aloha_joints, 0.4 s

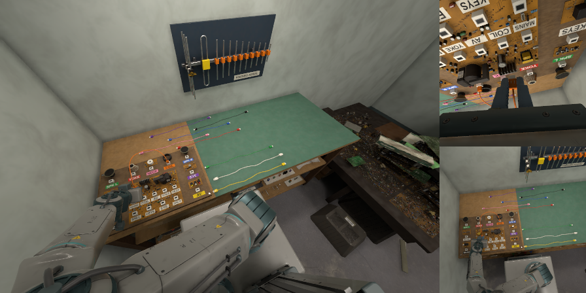R joints -110 47 -55 123 5 12 77, 367 379 121, 62 -1 -79, 15 98 11, 13. Torso joints 521. Base. Camera -7 122 746, 58 -23 -78, -37 -93 0
[-1.921, 0.817, -0.964, 2.142, 0.080, 0.205, 1.340, 0.12, 0.521, 0.000, 0.000, 0.000]

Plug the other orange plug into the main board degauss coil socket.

[-1.932, 0.907, -0.890, 2.207, 0.051, 0.049, 1.297, 0.00, 0.521, 0.000, 0.000, 0.000]
